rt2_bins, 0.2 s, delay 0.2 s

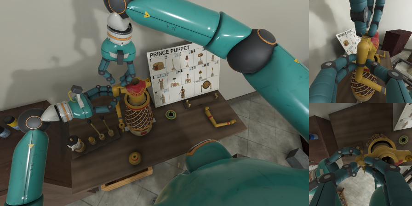R 436 217 352, -1 21 -98, 4 -98 -21, 15, tips 0 -15 145, 12 16 147, -12 16 147. L 429 240 282, 42 -87 -24, -90 -44 0, 15, tips 0 17 145, 12 -14 146, -12 -15 146. Base. Camera 87 169 709, 55 -13 -82, -18 -98 3

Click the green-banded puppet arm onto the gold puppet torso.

0 128 128 136 128 128 128 226 128 128 128 128 126 127 128 126 127 128 128 129 126 127 126 254 128 128 128 128 128 128 128 128 128 128 128 128
